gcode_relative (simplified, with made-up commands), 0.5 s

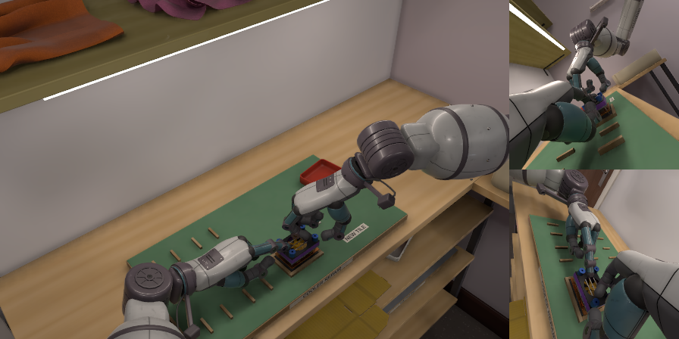R 586 -38 64, -1 0 -100, 73 68 0, 10, tips 24 37 133, 26 80 135, 9 54 92. L 623 91 24, -1 -61 -79, 0 79 -61, 0, tips 44 -96 117, 40 -136 150, 7 -50 80. Base. Camera 135 471 799, 61 -48 -63, -64 -77 -3

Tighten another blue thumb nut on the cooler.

T1 G91 G1 X0.5 Y1.1 Z19.8 A0.0 B-0.2 C12.5 S9.9
